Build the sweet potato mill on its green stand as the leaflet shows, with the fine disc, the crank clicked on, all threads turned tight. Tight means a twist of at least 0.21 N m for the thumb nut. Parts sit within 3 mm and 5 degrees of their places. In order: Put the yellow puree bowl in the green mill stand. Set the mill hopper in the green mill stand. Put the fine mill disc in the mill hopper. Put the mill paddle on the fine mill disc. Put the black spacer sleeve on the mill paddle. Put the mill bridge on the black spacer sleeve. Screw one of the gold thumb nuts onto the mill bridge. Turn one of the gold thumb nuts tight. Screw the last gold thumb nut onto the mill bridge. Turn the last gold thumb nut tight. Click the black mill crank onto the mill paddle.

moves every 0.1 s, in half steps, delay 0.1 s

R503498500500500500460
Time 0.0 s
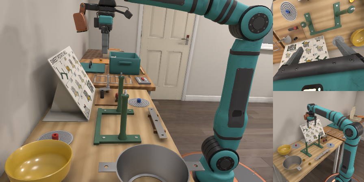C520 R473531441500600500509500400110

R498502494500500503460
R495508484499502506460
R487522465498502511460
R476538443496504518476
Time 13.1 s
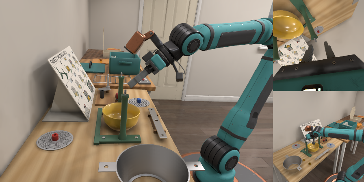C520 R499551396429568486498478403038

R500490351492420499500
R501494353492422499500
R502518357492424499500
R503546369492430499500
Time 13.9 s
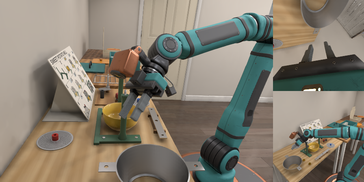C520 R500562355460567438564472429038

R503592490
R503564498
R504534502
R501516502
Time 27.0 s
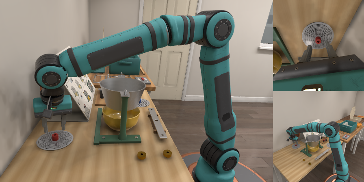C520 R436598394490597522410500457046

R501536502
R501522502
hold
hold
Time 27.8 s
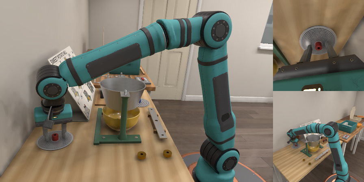C520 R436605394490597522410500457046

R501496502498500501460
R501496502498500501460
R501496502500500500467
R501498502
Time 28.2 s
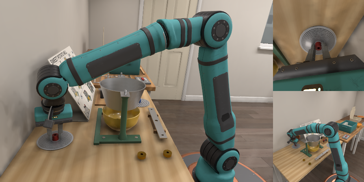C520 R436605394489597521410499457021

R501496502
R501486502
R501470502
R503438500
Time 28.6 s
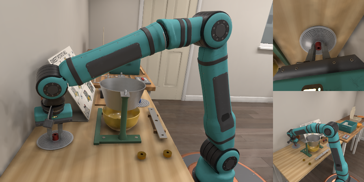C520 R436604394490597521410500457020

R504410502498498501500
R512382506498496501500
R519368513500494500500
R531364519500492500500
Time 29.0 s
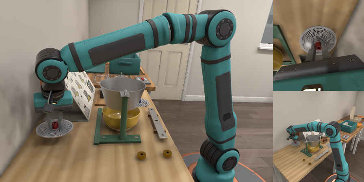C520 R437590395489597521410499456020

R542366526501488502500
R558374535500484500500
R568380542500480500500
R581392550500478500500
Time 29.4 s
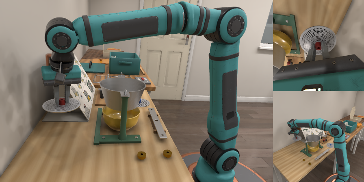C520 R444569399488597520414500449020

R589402554500476500500
R595410559500474500500
R598414559500472500500
R601416560500472500500
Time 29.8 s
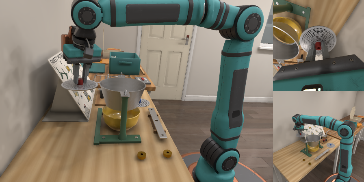C520 R458553408485597518422499438020

R601416560500472500500
R601418560501472502500
R602426561501472502500
R606452563500472500500
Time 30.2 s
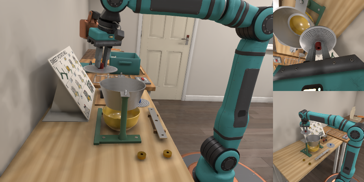C520 R474540418482597515433499426020

R605488562500472500500
R587542550502476499500
R563586535502482499500
R534620520
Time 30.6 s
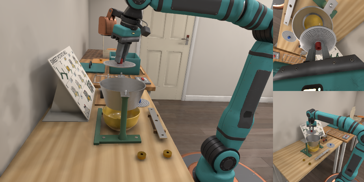C520 R490539427479597513445499417020

R516632508500496500500
R507630502
R506618501
R504590499
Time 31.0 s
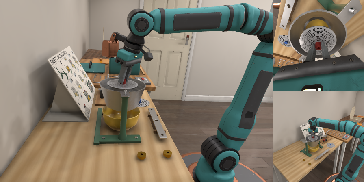C520 R492561429479597512447500415020

R503560500
R503530500
R503512500
hold
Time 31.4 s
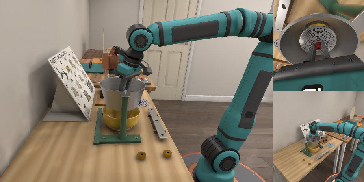C520 R492571429479597512447499415020

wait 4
R502498499
hold
hold
R502506499
R502514499
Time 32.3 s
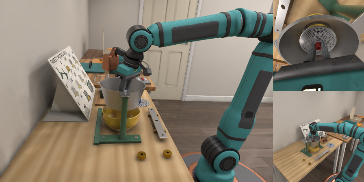C520 R492572429479597512447499415020

R499526498
R499532498
R499530498
R502524499500500500500
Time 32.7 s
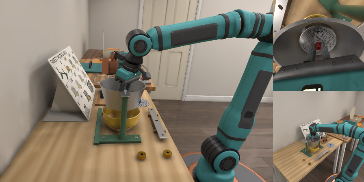C520 R492576429479597512447499415020

R503514500
R503508500
hold
R500500500500500500500
hold
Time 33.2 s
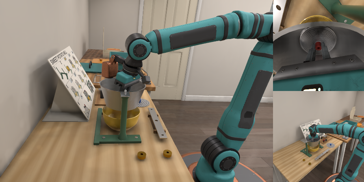C520 R492579429480597512447500415020

hold
hold
R503500500
R503502500500500500516
hold
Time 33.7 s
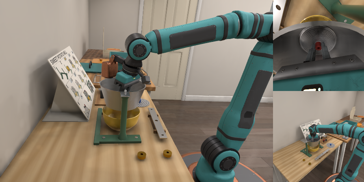C520 R492579429480597512447500415020

hold
hold
R500490500
R500478500
R503456500
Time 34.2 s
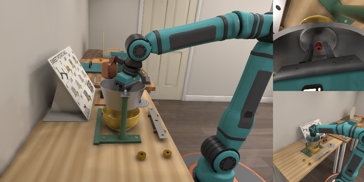C520 R492579429480597512447500415036

R503428500
R502402503
R498380511501500502500
R493380530504500505504
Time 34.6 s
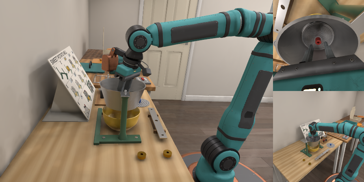C520 R492570429480597512447500415036

R485390561504498509500
R475422591508496514500
R467458614509494518500
R464492626513494521500
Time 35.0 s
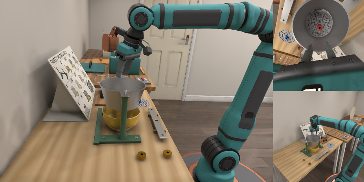C520 R490552437476596514448499415040

R461512633513494521500
R462524634514494522500
R462528634514494522500
R462530634512494523500
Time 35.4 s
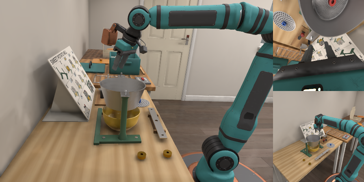C520 R483552457465592518451499413040

R462528634512496523500
R462530634514496522500
R462528634514496522500
R464528633514494522500
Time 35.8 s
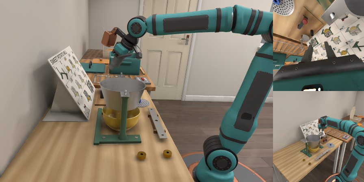C520 R476557479453585523454498411040

R464530633513494521500
R464528633512494523500
R462528634512494523500
R467534624513496521500
